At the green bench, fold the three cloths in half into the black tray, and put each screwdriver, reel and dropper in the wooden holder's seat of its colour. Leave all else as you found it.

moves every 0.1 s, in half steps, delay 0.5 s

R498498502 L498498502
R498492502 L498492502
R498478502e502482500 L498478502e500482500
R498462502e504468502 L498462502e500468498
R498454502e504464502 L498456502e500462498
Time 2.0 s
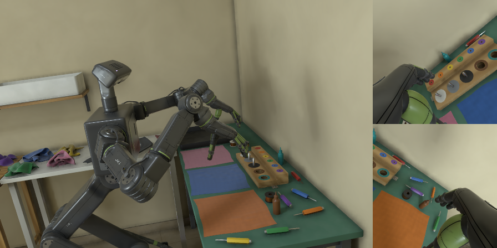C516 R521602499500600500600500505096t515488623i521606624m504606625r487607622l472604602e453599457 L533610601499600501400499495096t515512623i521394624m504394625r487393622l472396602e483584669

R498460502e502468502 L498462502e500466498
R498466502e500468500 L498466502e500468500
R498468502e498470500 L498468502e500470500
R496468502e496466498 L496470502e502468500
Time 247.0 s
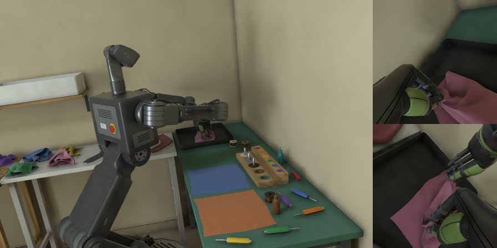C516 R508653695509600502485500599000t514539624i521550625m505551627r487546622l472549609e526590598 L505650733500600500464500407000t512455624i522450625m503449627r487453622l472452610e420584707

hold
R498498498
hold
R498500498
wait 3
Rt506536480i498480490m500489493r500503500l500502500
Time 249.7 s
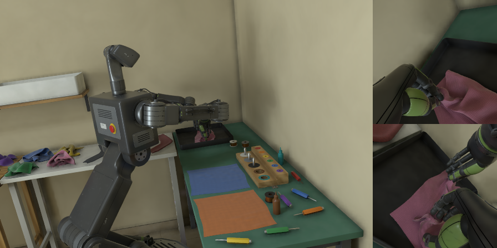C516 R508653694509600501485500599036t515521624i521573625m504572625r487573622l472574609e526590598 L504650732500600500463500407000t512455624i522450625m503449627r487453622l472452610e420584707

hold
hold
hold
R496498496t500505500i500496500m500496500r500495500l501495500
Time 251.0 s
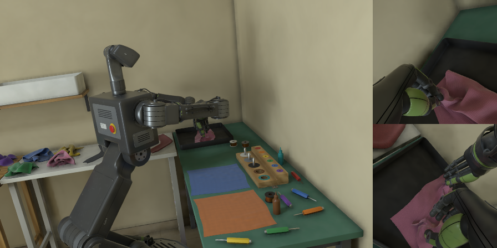C516 R505648693514599502485500599023t515530623i521567625m504568625r487568622l473570609e527587598 L504650732500600500463500407000t512455624i522450625m503449627r487453622l472452610e420584707

R494500496
hold
hold
Rt500499500
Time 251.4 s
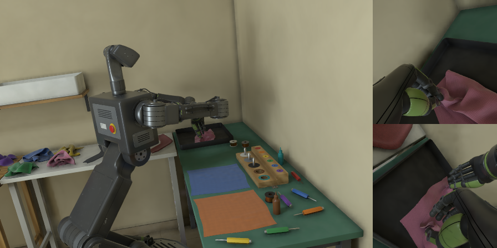C516 R500648691522597504485500599020t515532623i521567625m504567625r487568622l473570609e526587599 L504650732500600500463500407000t512455624i522450625m503449627r487453622l472452610e420584707

hold
R500500498
R502502498
R504508498498498502500
R506514498
R506518498500500502500
R506518498500500502500
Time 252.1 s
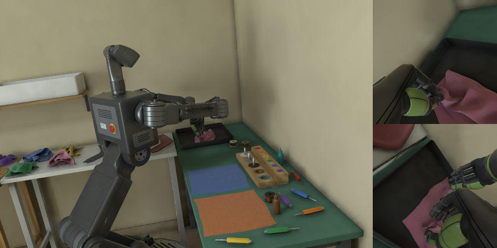C516 R499649691523597504485500599026t515527624i521567626m504567625r487568622l473570609e526587599 L504650732500600500463500407000t512455624i522450625m503449627r487453622l472452610e420584707

R504518498500500502500
R502514498
R500510498
R500506498
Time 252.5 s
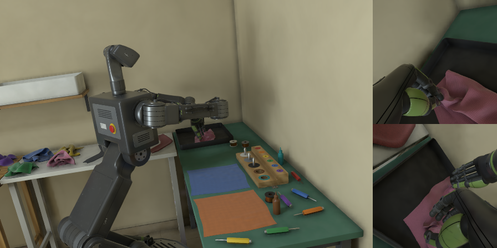C516 R500651691522597503484500599026t515526624i521567626m504567625r487568622l473570609e526588599 L504650732500600500463500407000t512455624i522450625m503449627r487453622l472452610e420584707

hold
hold
hold
Rt500504500i500494500m500495500r500494500l500495500
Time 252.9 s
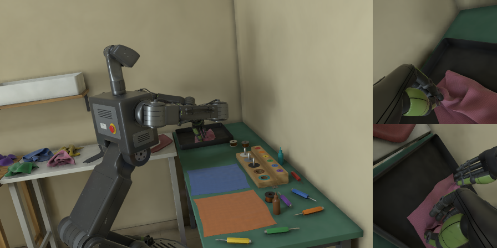C516 R501655691521598503484500599026t515526624i521567626m504567625r487568622l473570609e526590599 L504650732500600500463500407000t512455624i522450625m503449627r487453622l472452610e420584707

hold
Rt500504501i500493500m500494500r500494500l500495500
Rt500504501i500493500m500494500r500494500l500494500
Rt500504500i500493500m500494500r500494500l500494500
Rt500506499i500493499m500494499r500494500l500494500
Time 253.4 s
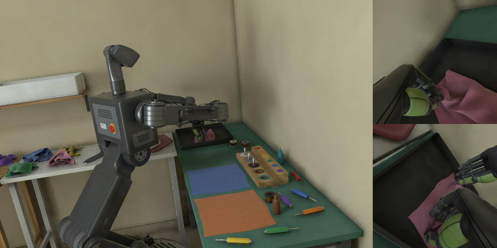C516 R501656691521598503484500599026t515526624i521567626m504567626r487568622l473569609e525591599 L504650732500600500463500407000t512455624i522450625m503449627r487453622l472452610e420584707

Rt500507499i500493499m500494499r500494500l500494500
Rt500505500i500494499m500495500r500494500l500494500
Rt500504500i500495499m500496500r500494499l500494500
Rt500505500i500496499m500495500r500494499l500494500
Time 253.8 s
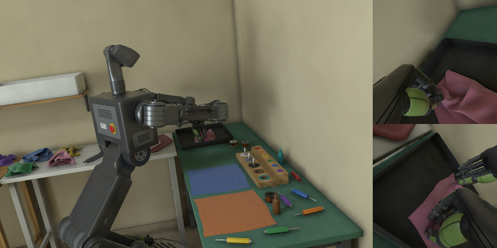C516 R501656691521598503484500599012t515532625i521558626m504559626r487559622l472562610e526591599 L504650732500600500463500407000t512455624i522450625m503449627r487453622l472452610e420584707

Rt500506500m500495500
Rt500507499
Rt500508499
Rt501510496i499496498m500498498
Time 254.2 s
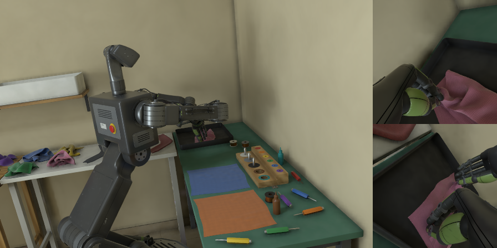C516 R501656691521598503484500599000t515538625i521550625m504552625r487552622l472554610e526591599 L504650732500600500463500407000t512455624i522450625m503449627r487453622l472452610e420584707

Rt503526489i498487495m501493496
Rt506538478i497479490m501489494
Rt507540475i498476488m501488493
Rt507539476
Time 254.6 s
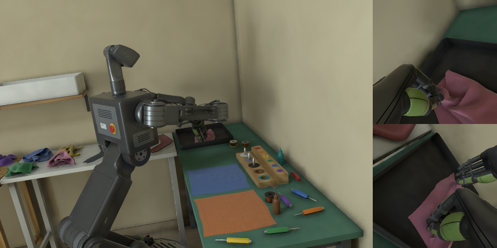C516 R501656691521598503484500599000t514541625i521549625m504548626r487547621l472549610e526591599 L504650732500600500463500407000t512455624i522450625m503449627r487453622l472452610e420584707

hold
Rm501487493
hold
R498494498t507536478
